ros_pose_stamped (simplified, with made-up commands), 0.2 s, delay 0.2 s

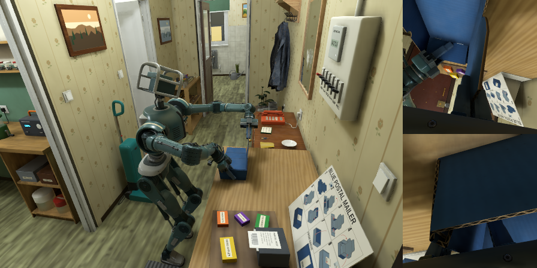R 474 -116 32, 59 1 -80, -1 100 0, 43. L 546 97 176, 0 -78 -62, 100 1 -1, 2. Base. Camera 587 -1223 856, -23 87 -44, 97 22 -7
right_pose: {position: {x: 0.4740, y: -0.1156, z: 0.0315}, orientation: {x: -0.005, y: 0.950, z: 0.001, w: 0.313}}
right_gripper: {position: 0.0430}
left_pose: {position: {x: 0.5455, y: 0.0965, z: 0.1764}, orientation: {x: 0.630, y: 0.644, z: -0.309, w: 0.304}}
left_gripper: {position: 0.0024}
base: {forward: 0.0000, left: 0.0000, turn_left: 0.000}

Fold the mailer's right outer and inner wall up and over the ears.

right_pose: {position: {x: 0.4745, y: -0.1172, z: 0.0318}, orientation: {x: -0.005, y: 0.950, z: 0.002, w: 0.313}}
right_gripper: {position: 0.0000}
left_pose: {position: {x: 0.5451, y: 0.0978, z: 0.1726}, orientation: {x: 0.634, y: 0.643, z: -0.307, w: 0.300}}
left_gripper: {position: 0.0001}
